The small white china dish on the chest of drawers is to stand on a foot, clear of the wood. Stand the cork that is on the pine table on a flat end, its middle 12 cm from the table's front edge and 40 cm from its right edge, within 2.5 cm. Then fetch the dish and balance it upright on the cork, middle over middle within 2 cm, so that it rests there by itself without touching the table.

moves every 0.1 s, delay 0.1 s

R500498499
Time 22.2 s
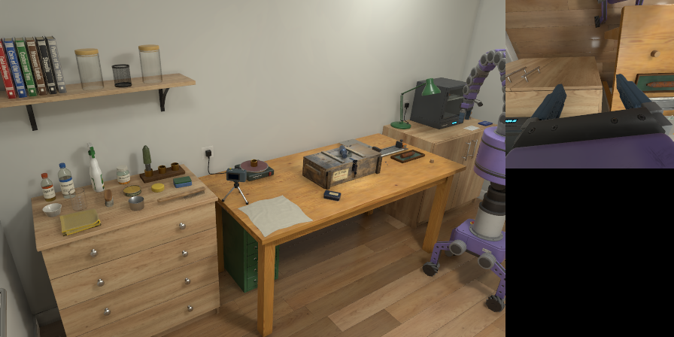C525 R879703896500600499423500436094e878589864

R494503495
R485510489500500500494
R476518484
R469523480501500500496
R466525478
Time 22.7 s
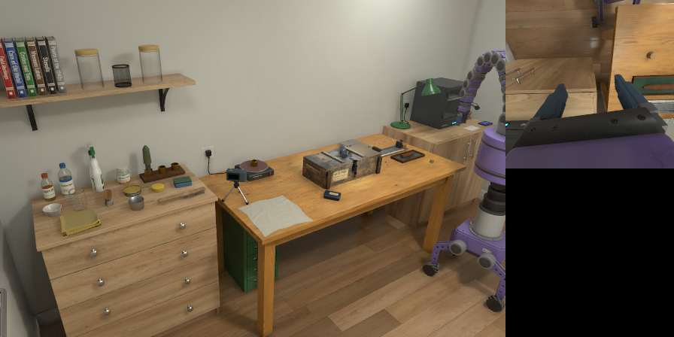C525 R870711890500600500423500436084e870593864

R465526476500500500496
R465527478
R465527477500500501496
R465526477
R465526476500500501496
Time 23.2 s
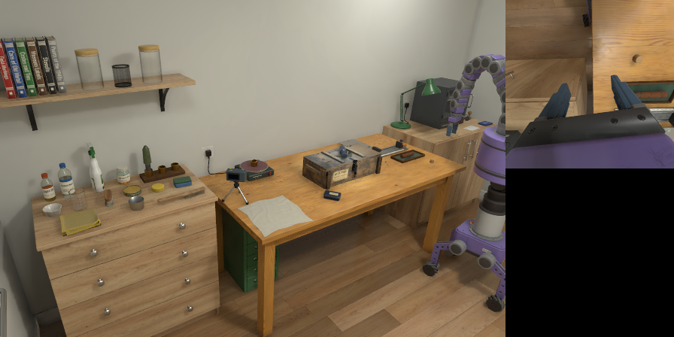C525 R850727878501600500423500437076e852605863

R465526477
R465527477500500501496
R465527478
R465526478500500501496
R467527478
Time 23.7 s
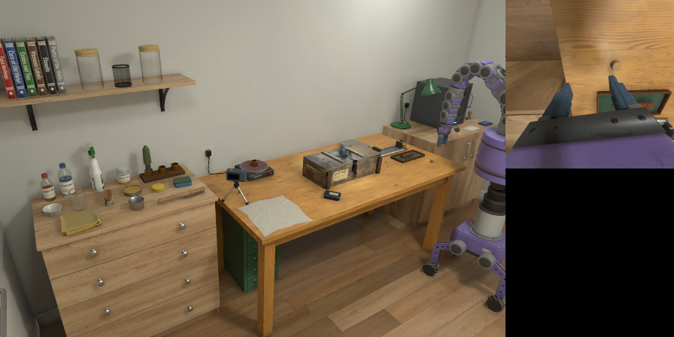C525 R829744864501600499423500437064e832619859

R469527481
R474527484
R481526486500500501496
R489522492
R496519497
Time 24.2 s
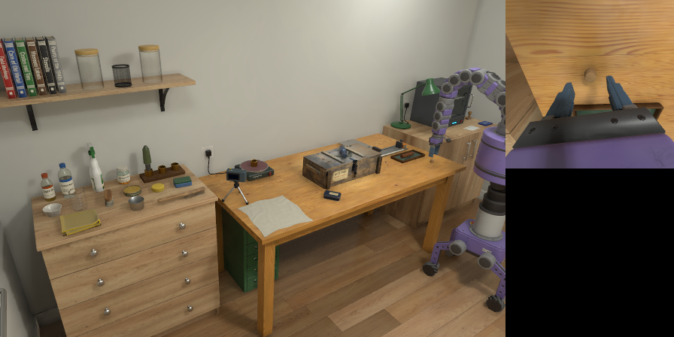C525 R819758858500600499423500436060e819634856

R500513500
R500504501501500500500
hold
hold
hold
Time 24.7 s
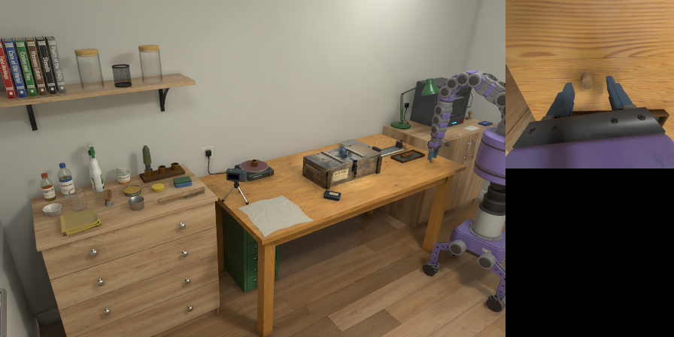C525 R818761858500600500423500437060e818638856

hold
hold
R501497500
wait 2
R501500499500500500495
R503506500
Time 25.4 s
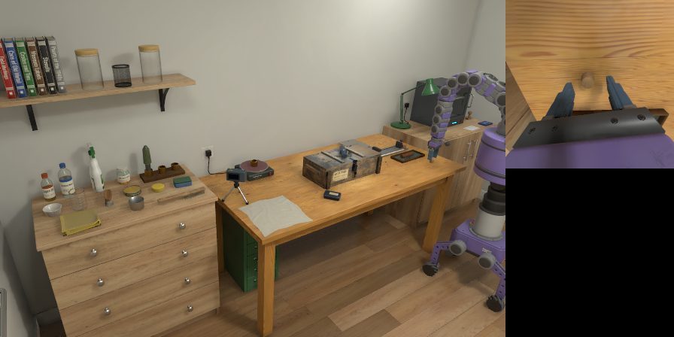C525 R818761858501600500423500437055e818638856

R504512501500500501492
R503513501
R503510499500500500470
R503505499
R502501499
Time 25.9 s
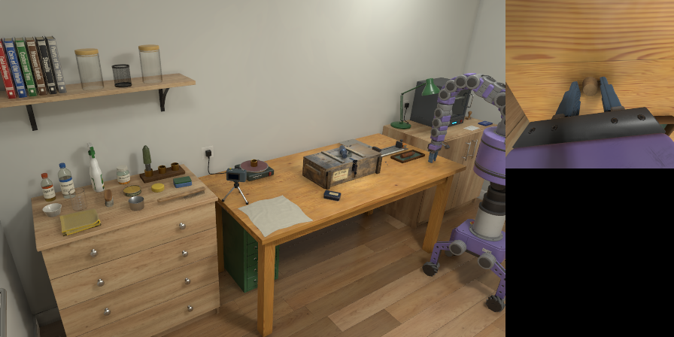C525 R819767858500600500423500436029e819644859

hold
hold
hold
R499486499
R496474496
R484474485
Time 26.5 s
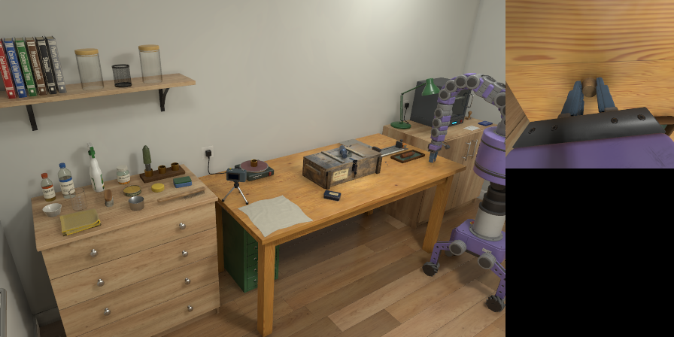C525 R819763858500600500423500437026e819638857

R471482474
R463491469
R462497466
R462499466
R462499466
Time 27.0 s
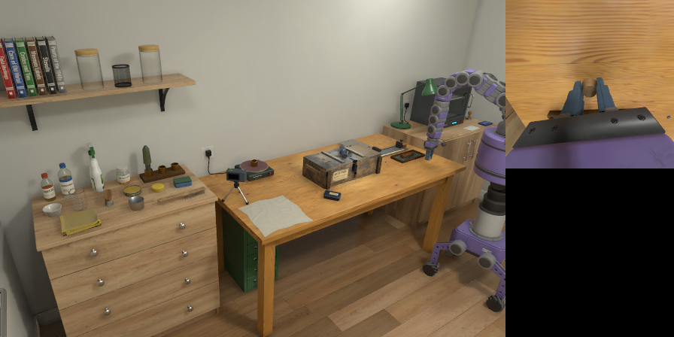C525 R802757843501600501423501437026e800634838

R462499466499499501500
R462499466
R463499468
R466500470
R470504473
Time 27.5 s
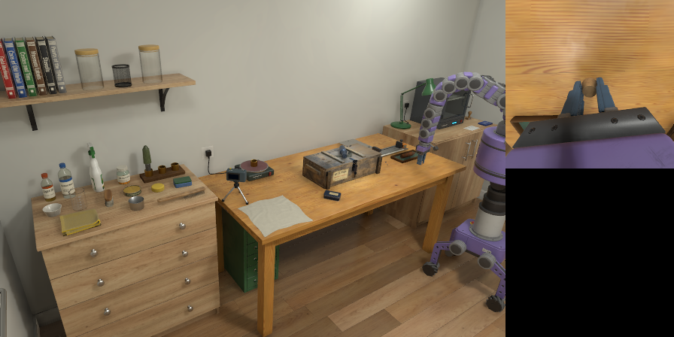C525 R781757825501600501423501436026e785635815

R475509478
R486515487
R494518494
R499516498
R501511499
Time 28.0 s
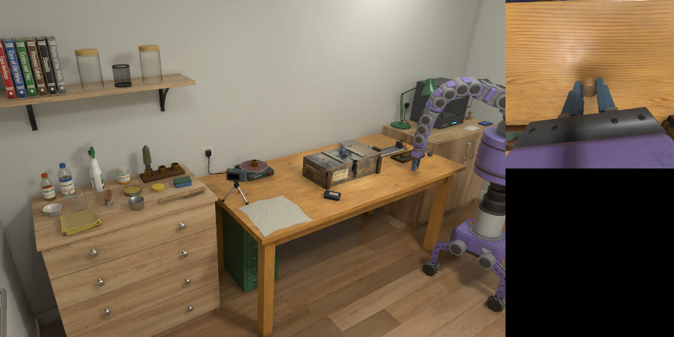C525 R771765817500600500423500436026e780643809

hold
R502502500
hold
hold
R502500500500500500515
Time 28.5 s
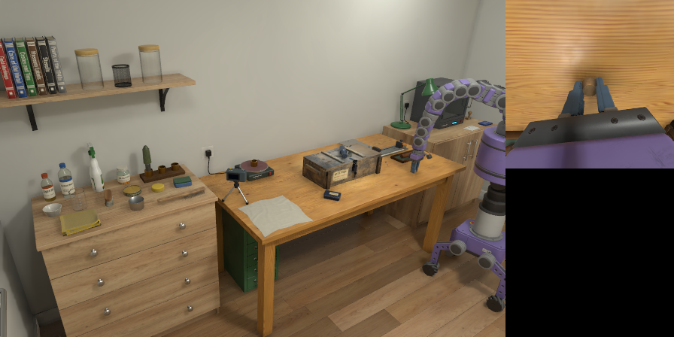C525 R771767817500600500423500436026e780644809

hold
hold
hold
R502497500
R502486500
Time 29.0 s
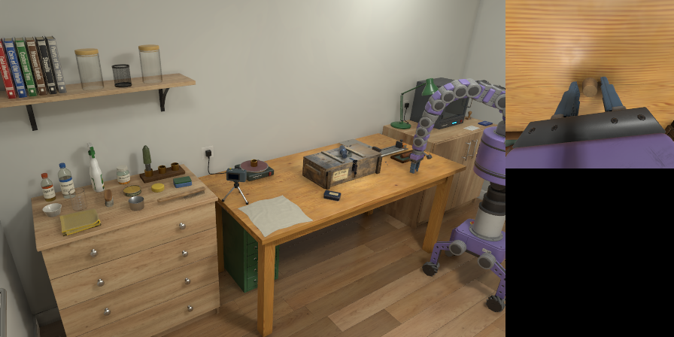C525 R771766817500600500423500436041e780645809

R502474501500500501510
R500462502
R497455506500500500516
R493456514500498499500e507467496
R488459523500495500510
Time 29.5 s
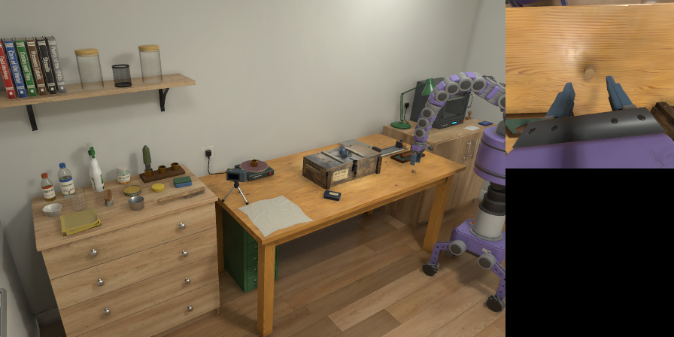C525 R769746822500600500424500435064e783627807

R485464528500493500500
R483466532500492500509
R483468533500491499500
R482468533500490500509
R483469532500490500500
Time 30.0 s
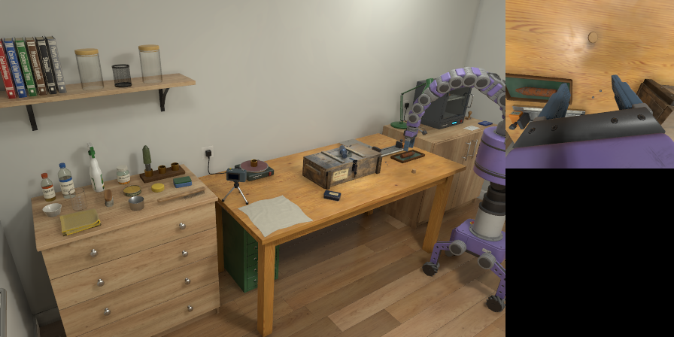C525 R759729837500600500435500424086e787616817

R484469532500490500508
R482468533500491500500
R483468532500491500500
R485471529500493501500
R486474526500494501500
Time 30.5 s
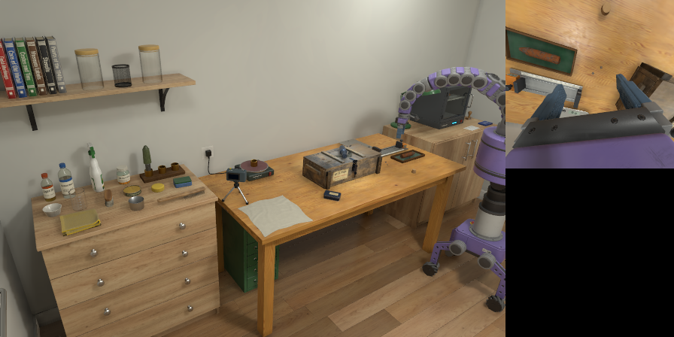C525 R748712856499600500450500413094e789612831

R488478522501496500500
R491483518500497500500
R496489509
hold
R502499499
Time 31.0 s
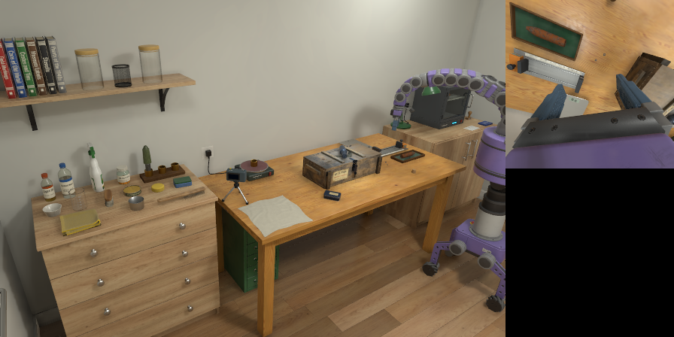C525 R744706862500600500454500411094e790612837

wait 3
R502498500
hold
hold
R502498499
hold
hold
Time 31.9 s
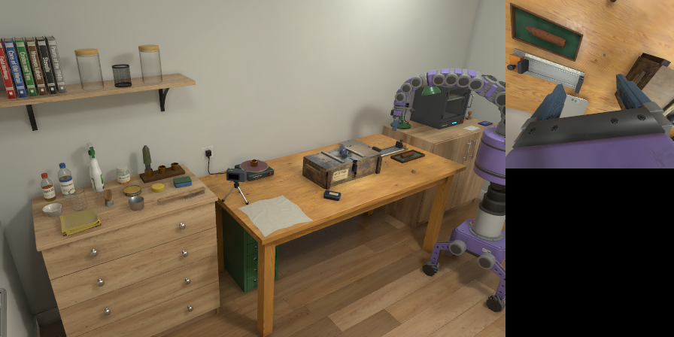C525 R745706862500600500454500411094e790612837

B500501500
B499505500
B498512499
B498519499
B497525499
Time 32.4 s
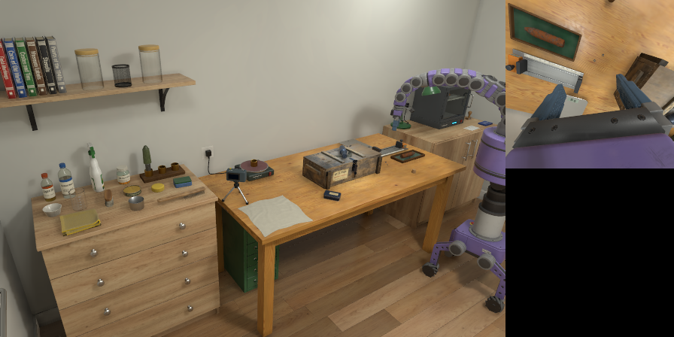C525 R743706860499600499453499412094e787612834

B496530498
B496535498
B495540498
B494545497
B494549497
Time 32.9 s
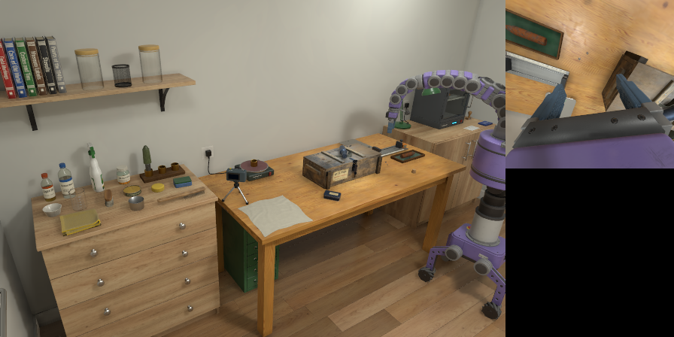C525 R728706845500600499453499412094e773612819

B494553497
B493557497
R500499499 B492561497
B492565496
B492567496
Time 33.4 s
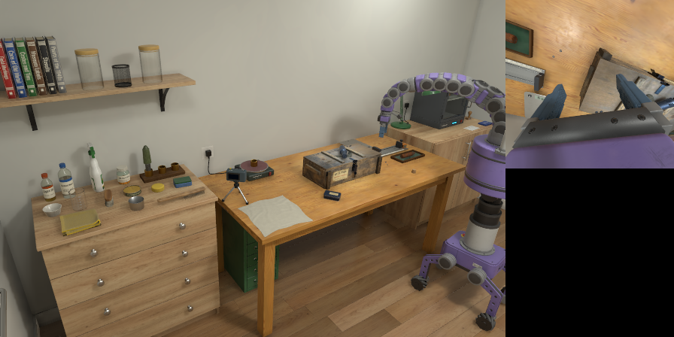C525 R707706823500600499452499413094e751612797

B492568496
B492570496
B491571496
B491571496
B491571496
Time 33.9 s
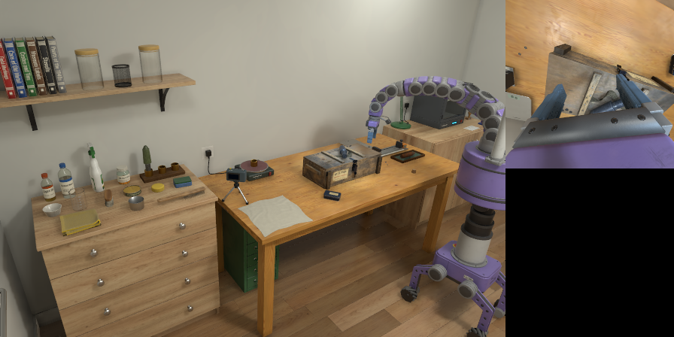C525 R678706795500600500450499413094e724612771

B491571496
B491570496
B492568496
B492565497
B492563497
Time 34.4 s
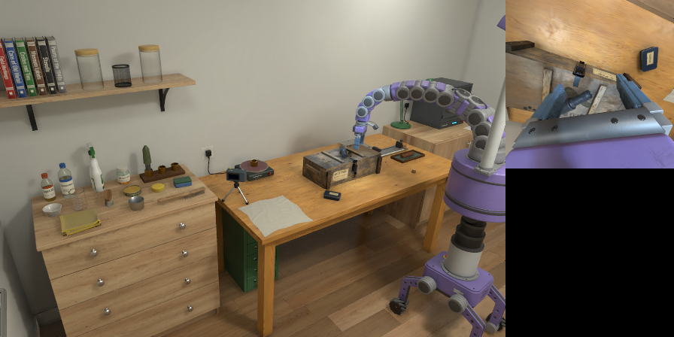C525 R651706770500600500449500414094e698612745

B493560496
B494557496
B494552497
B494548498
B494543498
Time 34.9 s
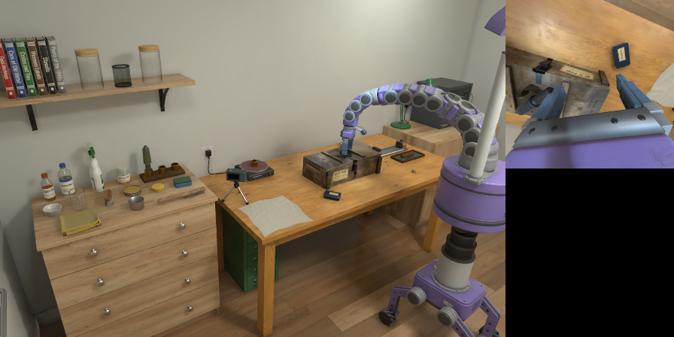C525 R631706751500600500448500415094e677612725

B495538498
B496533498
B496527498
B497521499
B498516499
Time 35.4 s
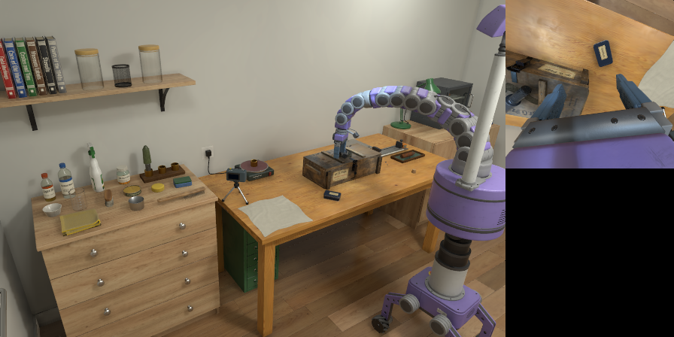C525 R621706742500600500447500415094e665612714

B499510499
hold
B500502500
B501505500
B501510500
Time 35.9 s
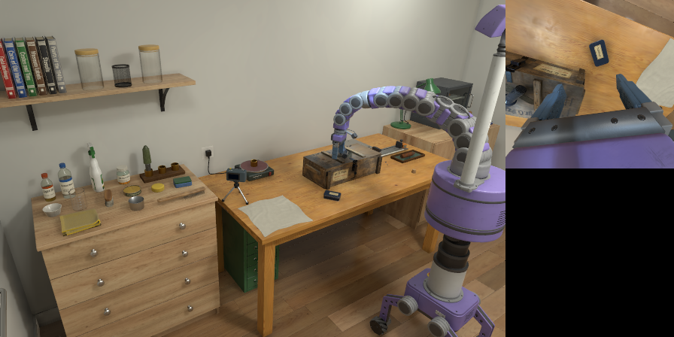C525 R619706741499600499447499415094e662612712

B501515500
B502519500
B503522500
B503525499
B503528499
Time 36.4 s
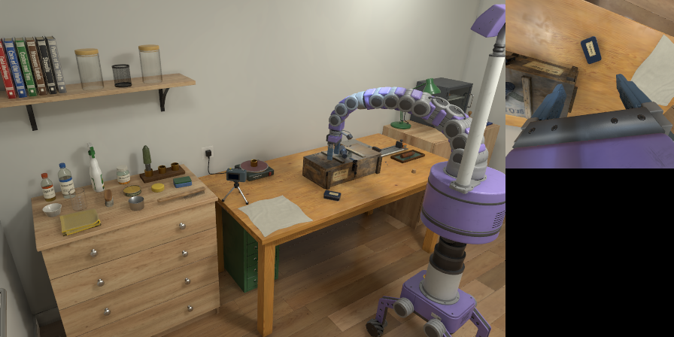C525 R609706735500600499447499415094e652612707

B503532499
B503536499
B504540499
B505543499
B505546499
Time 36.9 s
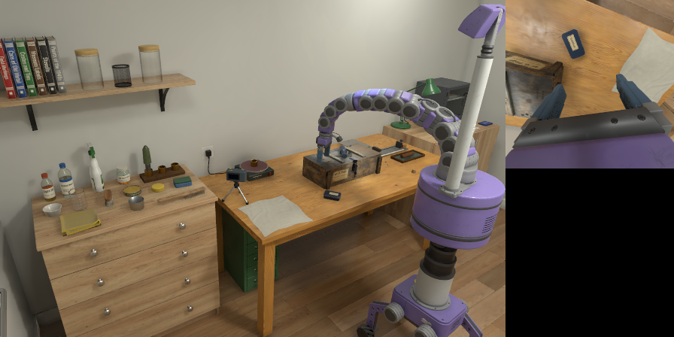C525 R592706726499600499447499415094e634612697

B505549499
B505552499
B505555499
B506558499
B506560499
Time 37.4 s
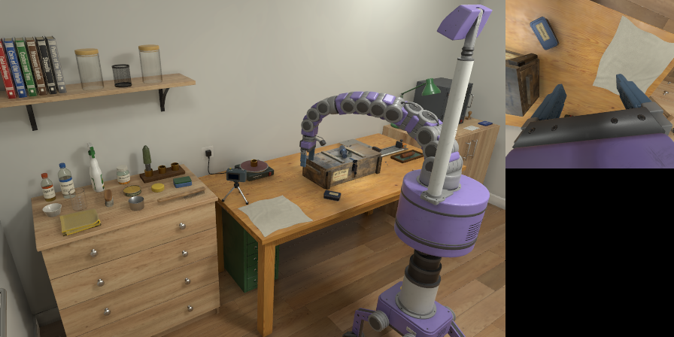C525 R566706711499600499446499416094e609612682

B506562499
B506564498
B507566498
B507568499
B507570499
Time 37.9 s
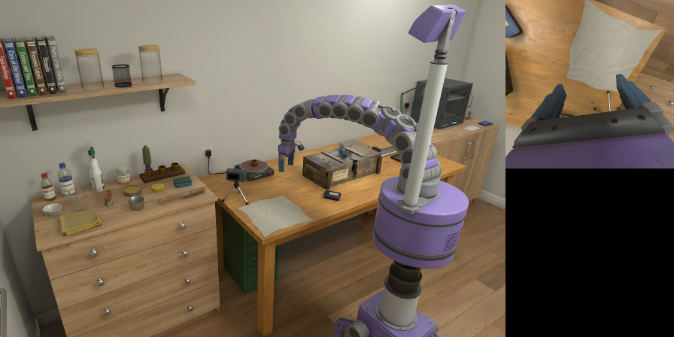C525 R532706693500600499446499416094e578612665

B507571498
B508572498
B508572499
B507573499
B507573498
